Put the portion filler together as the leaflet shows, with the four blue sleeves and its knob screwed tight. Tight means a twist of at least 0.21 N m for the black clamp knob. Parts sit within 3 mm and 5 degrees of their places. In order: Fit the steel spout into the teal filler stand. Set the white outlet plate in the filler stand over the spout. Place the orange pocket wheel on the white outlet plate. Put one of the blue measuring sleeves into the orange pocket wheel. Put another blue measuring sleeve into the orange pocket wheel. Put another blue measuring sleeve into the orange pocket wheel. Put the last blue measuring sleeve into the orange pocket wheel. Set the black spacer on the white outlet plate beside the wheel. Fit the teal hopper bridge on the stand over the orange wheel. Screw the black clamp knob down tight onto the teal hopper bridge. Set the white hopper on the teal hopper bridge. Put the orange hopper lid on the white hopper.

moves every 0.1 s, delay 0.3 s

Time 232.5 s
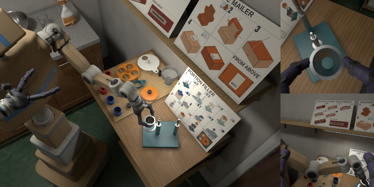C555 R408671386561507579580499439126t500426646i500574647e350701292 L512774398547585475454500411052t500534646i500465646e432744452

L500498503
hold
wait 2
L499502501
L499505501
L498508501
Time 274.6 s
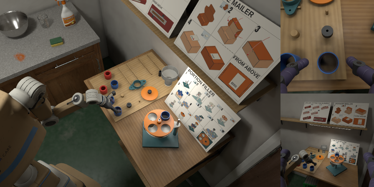C555 R405671296561507579579499439126t500426646i500574647e346702203 L463798435545585528554500416066t500542646i500459647e375771402

L499507500
L500515500
L499520501
L499520500
L499516500
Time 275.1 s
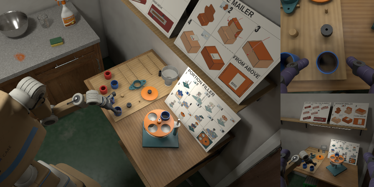C555 R405671296561507579579499439126t500426646i500574647e346702203 L463800435544585528554500416066t500542646i500459647e374771403

L499511500
hold
hold
hold
L499499500t500495500i500505500e500498508
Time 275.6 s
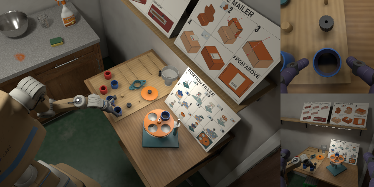C555 R405671296561507579579499439126t500426646i500574647e346702203 L463809435544585529554500416066t500542646i500459647e370768412

L499500500e499498509
Lt500495500i500505500e500499504
Lt500495500i500505500
Li500505500
Lt500496500i500505500
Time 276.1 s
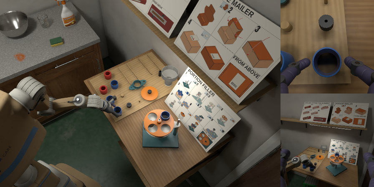C555 R405671296561507579579499439126t500426646i500574647e346702203 L463810434545585528554500416058t500538646i500463647e369767415

Lt500496500i500505500
Lt500500501i500501500
Lt500490498i500515496
L499498501t500480494i500530490
L499492501t500472490i500540483
L499484500i500538485
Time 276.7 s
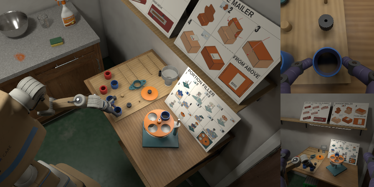C555 R405671296561507579579499439126t500426646i500574647e346702203 L463810434545585528554500416049t500533646i500467647e370767415

L503474496501501499500t500472491i500539484
L508467491502502498500
L517465483502503497500
L525466476503505495500i500540484
L530466472503507495500
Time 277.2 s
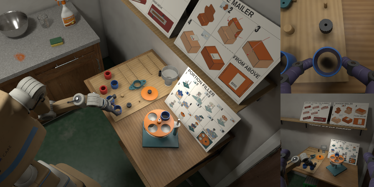C555 R405671296561507579579499439126t500426646i500574647e346702203 L463804434545585528553500415045t500531645i500470646e372769409

L529467473502508496500
L529464474501509497500
L528462475500510498500
L528462475500511499500
L529464475500511499500
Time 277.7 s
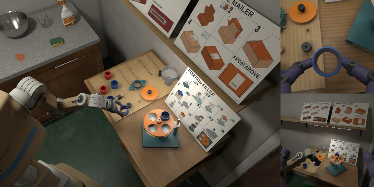C555 R405671296561507579579499439126t500426646i500574647e346702203 L476786422554580527545501411045t500531645i500469646e385769414

L533468474500512498500
L535475472500513498500
L537484470500512498500
L537491468500511499500
L534498470500510500500
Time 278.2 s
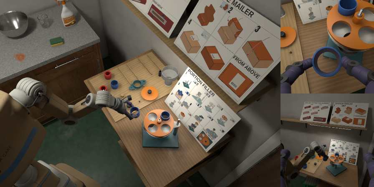C555 R405671296561507579579499439126t500426646i500574647e346701203 L493768408560578517527500404045t500531645i500469646e407767401

L530503473500509500500
L521507481500506499500
L511508489499503499500
L503506496
L499502499499501500500
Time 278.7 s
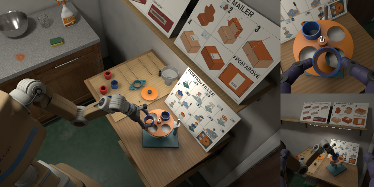C555 R405671296561507579579499439126t500426646i500574647e346701203 L512765392562578505508501400045t500531645i500469646e422760396

hold
hold
L499500500
L499501500
L499502500
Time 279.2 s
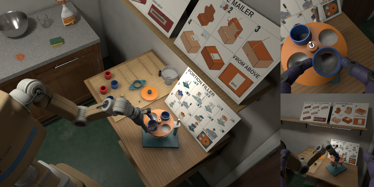C555 R405671296561507579579499439126t500426646i500574647e346701203 L515768389562578502504500400045t500531645i500469646e422759395

L499503500
L497503501
L495502501
L496502500
L498503500
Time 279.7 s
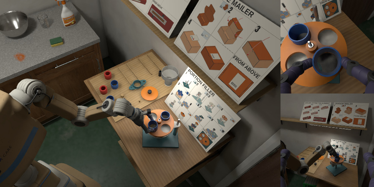C555 R405671296561507579579499439126t500426646i500574647e346701203 L515769388563578502504500400045t500531645i500469646e422760396

L501504501500500504500
L503506501500500508500
L504506500500500508500
L502505501500500506500
L500503501
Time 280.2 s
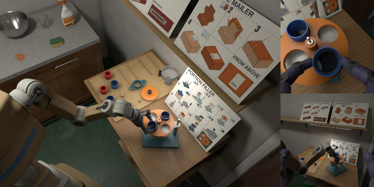C555 R405671296561507579579499439126t500426646i500574647e346701203 L514772389561579503504500400045t500531645i500469646e421760396

L498502501
hold
L499499500
hold
hold
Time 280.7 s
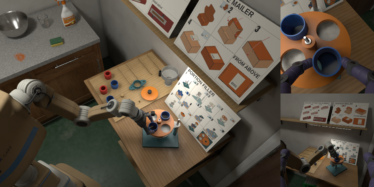C555 R405671296561507579579499439126t500426646i500574647e346701203 L516775389553584502504500400045t500531645i500469646e425757395

L498499500t500479494i500531490
Lt500493499i500511498
Lt500501500i500499500
Lt500503500i500497500
L499498500t500505500i500495500
L499497501t500510500i500491500
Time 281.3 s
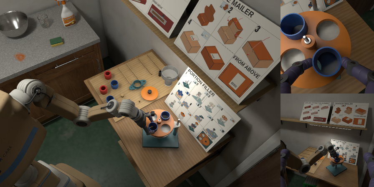C555 R405671296561507579579499439126t500426646i500574647e346701203 L516775389554584503504500400047t500532646i500468646e425758395

L499491501t500508500
L497486502500499500500i500495500
L489482510500496499500
L479481520500493498500
L469486529500490497500e484511506
L463494535501488497500
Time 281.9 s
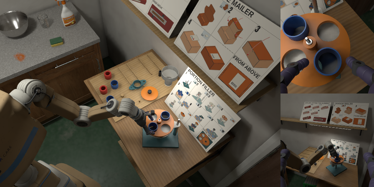C555 R405671296561507579579499439126t500426646i500574647e346701203 L515773389553584503505500400066t500541646i500459646e426757394

L461503537501487497500
L461510538501486498500
L463516537501487499500
L463520537500487500500
L464522535500488500500e462510514
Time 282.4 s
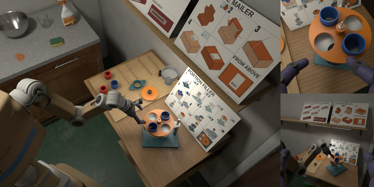C555 R405671296561507579579499439126t500426646i500574647e346701203 L501768404557581513522500402066t500542646i500459646e415763398

L464522535500488500500e462507513
L465520535501488501500e464504512
L464519536500488501500e465502511
L464518536500488501500e467501507
L463519536500488502500e469500503
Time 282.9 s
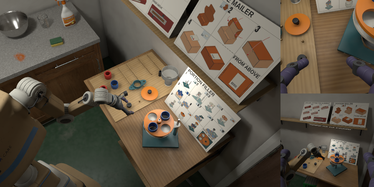C555 R405671296561507579579499439126t500426646i500574647e346702203 L482779423553581525543499410066t500542646i500459646e395770406

L464519535499488502500e473499499
L465521535498488502500e477499495
L467520533498488502500e483500493
L471517530499489502500e489500494
L478512523499492502500e494500496
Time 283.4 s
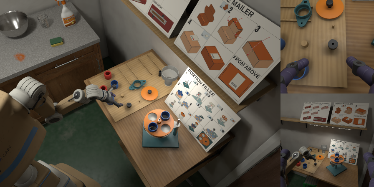C555 R405671296561507579579499439126t500426646i500574647e346702203 L463790442545582535562500421066t500542646i500459646e378771406

L485507515499495502500e497500499
L492503508e497499502
Le497499504
hold
hold
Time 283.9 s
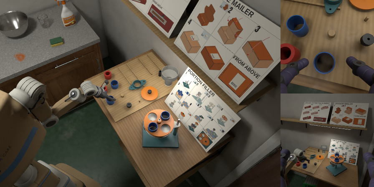C555 R405671296561507579579499439126t500426646i500574647e346702203 L450798455536585538573499432066t500542646i500459646e374771400

hold
hold
L499499501
L500499501
hold
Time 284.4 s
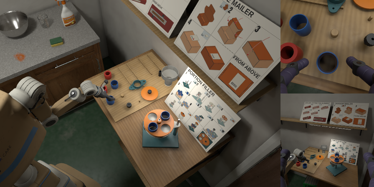C555 R405671296561507579579499439126t500426646i500574647e346702203 L450798455536585539574500432066t500542646i500459646e373771401

hold
hold
L498507501
L497516501
L497519500
L498519500
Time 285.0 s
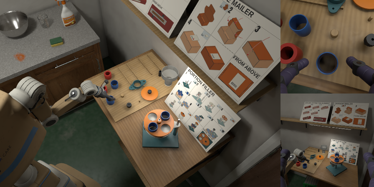C555 R405671296561507579579499439126t500426646i500574647e346702203 L450799456536585539574500432066t500542646i500459646e373771401

L498515501
L499510500
L499504500e494498508
Le496498507
hold
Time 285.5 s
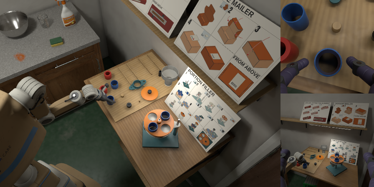C555 R405671296561507579579499439126t500426646i500574647e346702203 L449808456535585539574500433066t500542646i500459646e369770404

hold
L499500500t500495500i500505500
L499500500
Lt500495500i500505500
L499499500t500495500i500505500
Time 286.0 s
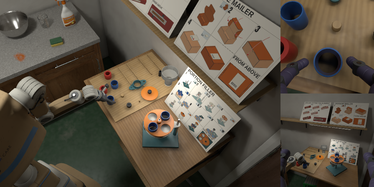C555 R405671296561507579579499439126t500426646i500574647e346702203 L450809456536585539574500432066t500542646i500459646e367769406

Lt500496500i500505500
Lt500495500i500505500
Lt500496500i500505500
Lt500496500i500505500
Lt500496500i500507499
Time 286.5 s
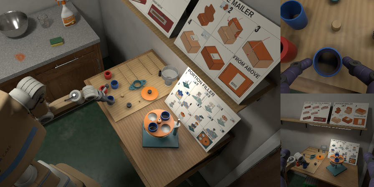C555 R405671296561507579579499439126t500426646i500574647e346702203 L450809456536585539574500432051t500534646i500466646e367769406

L499498501t500486497i500522494
L499492501t500476492i500535486
L500483500t500473490i500539483
L504470497501502499500t500471489i500539483
L509460495501504499500t500472490
L516456491501507499500
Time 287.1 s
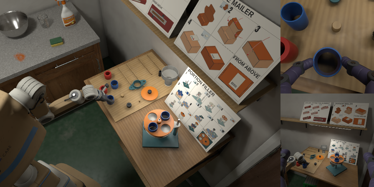C555 R405671296561507579579499439126t500426646i500574647e346702203 L450808456536585539574500432044t500531646i500470646e368769405

L524455487501511499500
L530455484502513499500
L533457482502514498500
L534460481502516498500
L536462479501517498500
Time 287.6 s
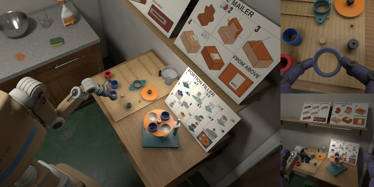C555 R405671296561507579579499439126t500426646i500574647e346702203 L458787451542584535564500423043t500530645i500470646e383771397

L538466478501518498500
L538470476500518497500
L537475475500519497500
L536480474500519498500
L535485474500519498500
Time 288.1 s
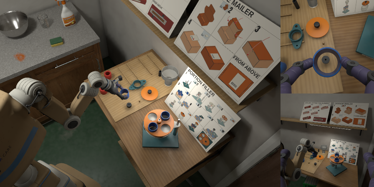C555 R405671296561507579579499439126t500426646i500574647e346701203 L478768439554581523539501408043t500530645i500470646e405767396

L533488473500519499500
L533490471500520499500
L532490472500520499500
L531490471500519499500
L530490471500519499500
